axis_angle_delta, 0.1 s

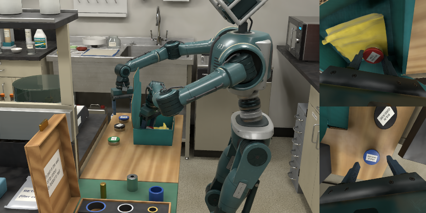R 573 -170 55, 1 1 -100, 88 48 1, 78. L 430 36 47, 21 -14 -97, 52 85 0, 52. Base. Camera 250 1772 760, 7 -94 -33, -100 -7 1

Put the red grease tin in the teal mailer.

right position: 0.0 0.0 0.0
left position: 0.0 0.1 -1.5; rotation: 0.18 0.35 -0.92 0.1; gripper: 6.3
base: 0.0 0.0 0.0
